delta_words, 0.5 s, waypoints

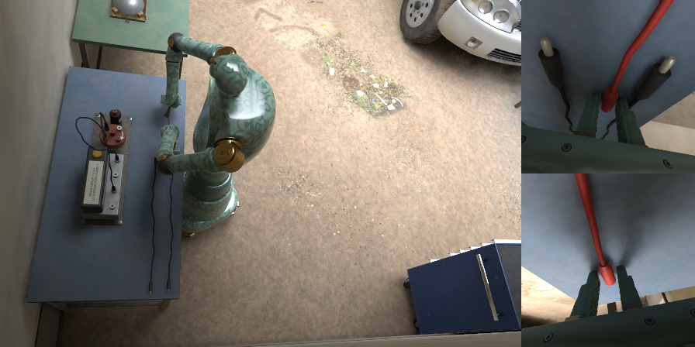R -10 1908 1293, -4 84 55, -100 -2 -5, 24. L 11 1909 870, 3 84 -54, 100 0 5, 22. Base. Camera 1924, 24 88 41, 96 -26 0

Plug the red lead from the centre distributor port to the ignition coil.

R up 13 near 2 tipnear 2 cw 1 tipleft 1 close 24 L up 13 away 1 tipaway 2 ccw 1 tipleft 1 close 22 B500500500
